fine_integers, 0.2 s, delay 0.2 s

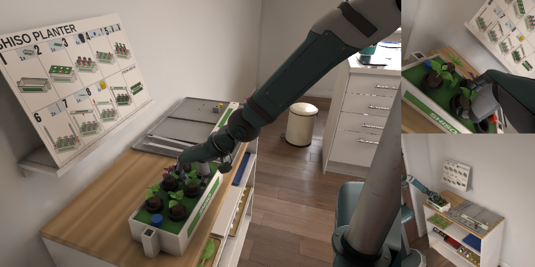R 44 553 963, 0 9 -100, 0 100 9, 33, tips 15 23 124, 21 70 126, 4 71 125. Base. Camera -436 284 1438, 77 38 -51, 42 -90 -4
4426,55312,96340,-37,31376,1411,3262,1513,2288,12390,2133,7041,12590,387,7059,12526,0,0,0

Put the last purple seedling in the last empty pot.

4495,55295,100257,-30,31370,1416,4435,1513,1689,12390,2133,7641,12490,387,7659,12526,3,0,0
